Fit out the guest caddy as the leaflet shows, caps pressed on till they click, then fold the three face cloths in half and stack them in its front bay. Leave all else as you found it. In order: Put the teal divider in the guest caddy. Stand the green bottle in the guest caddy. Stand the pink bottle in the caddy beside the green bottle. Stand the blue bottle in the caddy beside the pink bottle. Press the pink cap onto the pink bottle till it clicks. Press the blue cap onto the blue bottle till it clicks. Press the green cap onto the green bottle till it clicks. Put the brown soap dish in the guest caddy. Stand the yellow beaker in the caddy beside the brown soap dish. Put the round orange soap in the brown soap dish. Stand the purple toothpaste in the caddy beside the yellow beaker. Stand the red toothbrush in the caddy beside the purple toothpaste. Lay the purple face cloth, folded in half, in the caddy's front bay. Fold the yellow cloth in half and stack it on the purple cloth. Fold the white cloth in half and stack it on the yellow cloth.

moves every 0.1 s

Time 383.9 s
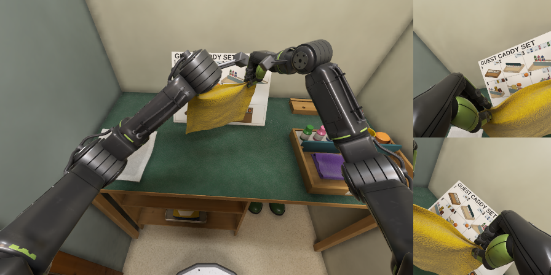C548 R538586391475593527463465586002t517529624i521548625m504546625r488547621l472549609e588586299 L495581375499593538537535414002t515471624i523456624m504453626r487453622l472451609e444585308 E500548

R511495511501495500500 L514495502501495500500
R507497506501496500500 L509497502501497500500
R502498502 L503498500
hold
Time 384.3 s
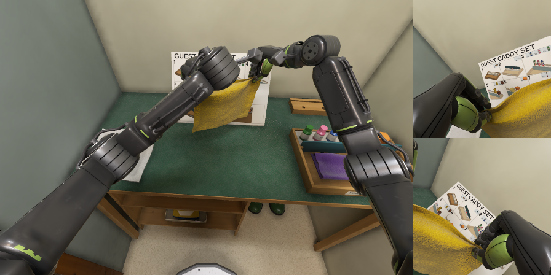C548 R541585394473593526458464584002t517529624i521548625m504545625r488547621l472549609e587584300 L499580376497592538541536416002t515471624i523456624m504453626r487453622l472451609e449583308 E500548

L498498498500500499500
hold
hold
hold
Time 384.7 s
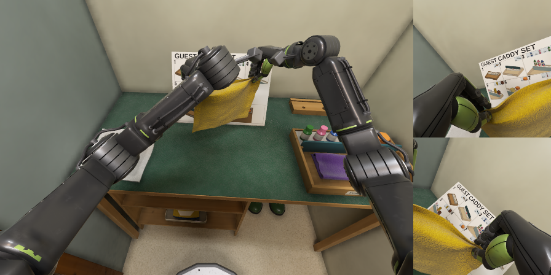C548 R541585395473593526458464584002t517529624i521548625m504545625r488547621l472549609e588584300 L499580376497592538542536416002t515471624i523456624m504453626r487453622l472451609e450583308 E500548

L499500499
R498499498 L498500499
hold
R498498499
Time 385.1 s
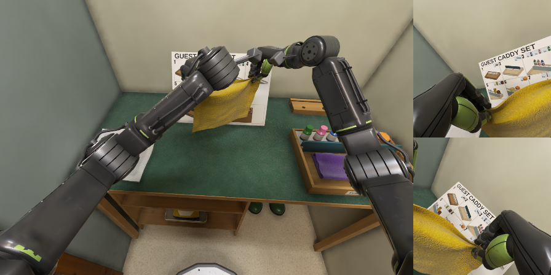C548 R541585394473593526458464584002t517529624i521548625m504545625r488547621l472549609e588584300 L499580376497592538541536416002t515471624i523456624m504453626r487453622l472451609e449583308 E500548

R498498499
hold
hold
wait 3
R499495499 L498495498501500500500
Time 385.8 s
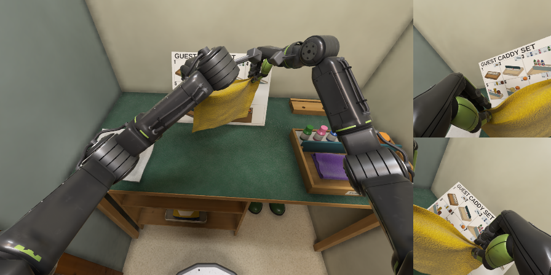C548 R540585394473593526458464584002t517529624i521548625m504545625r488547621l472549609e588584300 L499580376497592538541536416002t515471624i523456624m504453626r487453622l472451609e449583308 E500548

R499492499501500500500 L498492498502500501500
R499486498503500501500 L498486499503499501500
R499482498504500502500 L498482499503499502500e499487505
R499479499504500502500 L497479498503500502500e498487505
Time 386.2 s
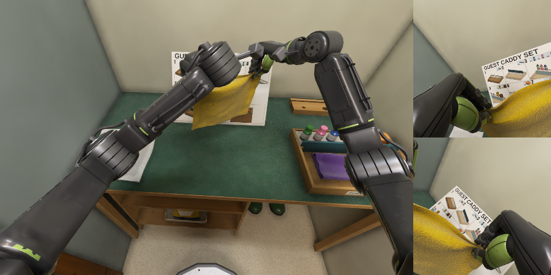C548 R540580395472591529459461582002t517530624i521548625m504545625r488547621l472549609e588583301 L498575376496591542541540418002t515471624i523455624m504453626r487453622l472451609e449580309 E500548

R498480499504500502500 L497481498504500502500
R498484499503500501500 L498485499
R498490498502500501500 L498490499502500501500
R498494499 L498494499
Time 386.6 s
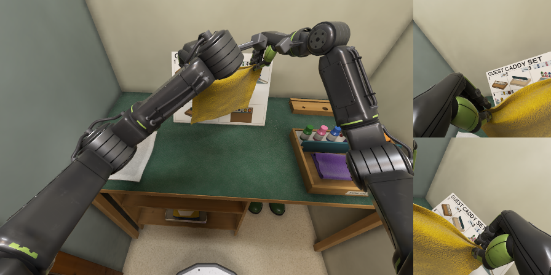C548 R540573395470589533460456581002t517530624i521548625m504546625r488547621l472549609e588581301 L498569376494589545540544420002t515471624i523455624m504453626r487453622l472451609e449577310 E500548

R499498499
hold
hold
hold
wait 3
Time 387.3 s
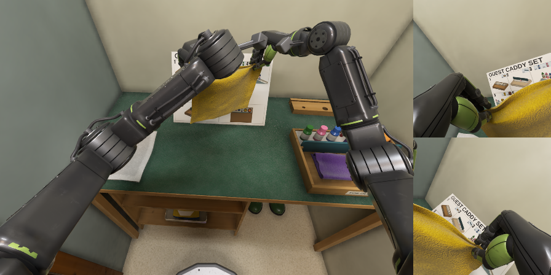C548 R540573395469589533460456580002t517530624i521548625m504546625r488547621l472549609e588581301 L498569376493589546540544420002t515471624i523455624m504453626r487453622l472451609e449576310 E500548

B500498497
B500492486
B500483471
B500475456
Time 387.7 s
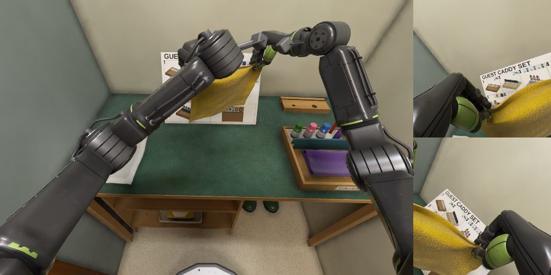C548 R540573395470589533460457581002t517530624i521548625m504546625r488547621l472549609e588581303 L498569376494589545541544420002t515471624i523455624m504453626r487453622l472451609e448577309 E500548

B500467444
B500462435
B499459429
B499458427
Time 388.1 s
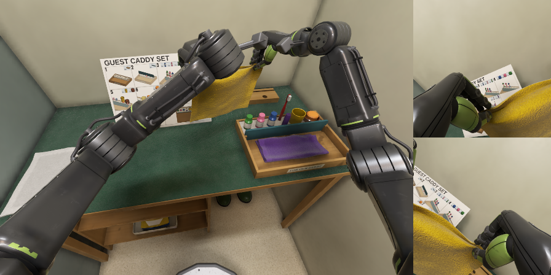C549 R540574395469589533460456581002t516530624i521548625m504546625r488547621l472549609e588581300 L498569376493589545540544420002t516471624i523455624m504453626r487453622l472451609e449576310 E500548

B499459429
B499462434
B499466442
B500472452
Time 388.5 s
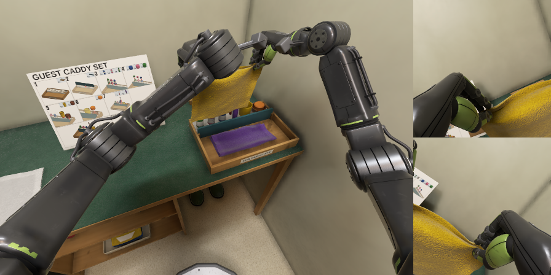C548 R539573395469589533460456580002t516530624i521548625m504546625r488547621l472549609e584581303 L497569376493589546540544420002t516471624i523455624m504453626r487453622l472451609e445577309 E500548

B500481466
R496498499 B500490482
hold
hold
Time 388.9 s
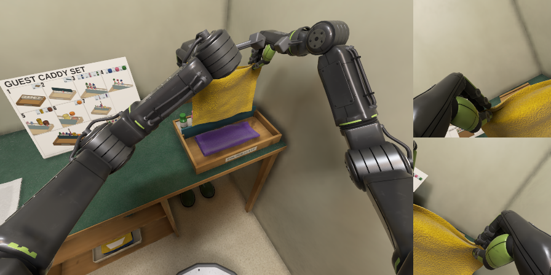C548 R539573395469589533460456580002t515530624i521548625m504546625r488547621l472549609e587581302 L497569376493589546541544420002t516471624i523455624m504453626r487453622l472451609e448577311 E500548

hold
hold
hold
hold
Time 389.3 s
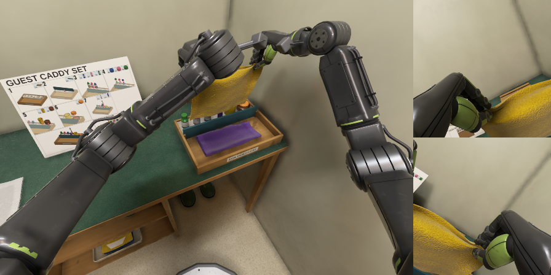C548 R540573395469589533460456580002t515530624i521548625m504546625r488547621l472549609e588581301 L498569376493589546540544420002t516471624i523455624m504453626r487453622l472451609e449576310 E500548

hold
hold
hold
L499499499
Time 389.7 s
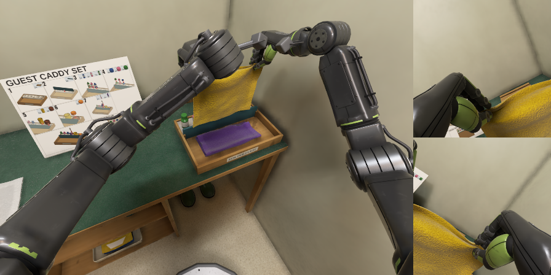C548 R540573395469589533460456580002t515530624i521548625m504546625r488547621l472549609e588581301 L498569376493589546540544420002t516471624i523455624m504453626r487453622l472451609e449577310 E500548

hold
hold
hold
hold
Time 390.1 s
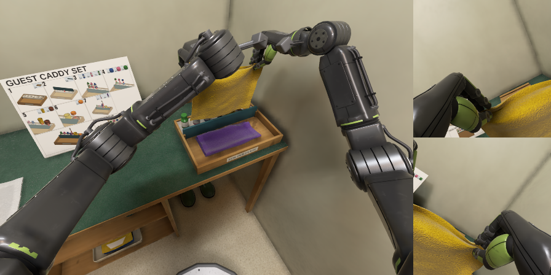C548 R540573395469589533460456580002t515530624i521548625m504546625r488547621l472549609e588581301 L498569376493589546540544420002t516471624i523455624m504453626r487453622l472451609e449576310 E500548

hold
hold
hold
hold
